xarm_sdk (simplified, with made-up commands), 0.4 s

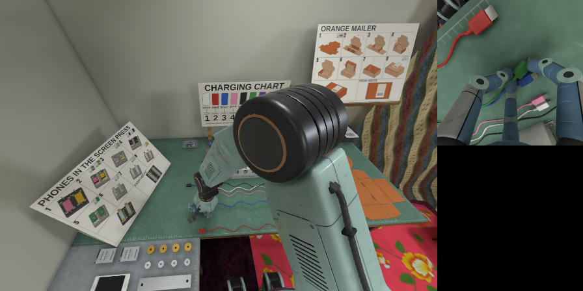R 336 230 16, 2 12 -99, 92 39 6, 17, tips 0 -4 147, 30 18 146, -8 7 147. Base. Camera 55 200 695, 70 -8 -71, -12 -99 0
arm.set_servo_cartesian([335.6, 230.3, 16.4, 176.3, -5.6, 113.5])
arm.set_gripper_position(104)
arm.move_thumb(0.0, -4.1, 147.5)
arm.move_index(30.3, 18.1, 146.4)
arm.move_middle(-8.4, 6.6, 146.8)
base.move(0.0, 0.0, 0.0)

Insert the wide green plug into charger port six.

arm.set_servo_cartesian([335.7, 233.2, 22.1, 176.2, -5.6, 113.6])
arm.set_gripper_position(0)
arm.move_thumb(0.0, 1.7, 143.5)
arm.move_index(22.3, 13.1, 144.4)
arm.move_middle(-0.4, 0.4, 142.8)
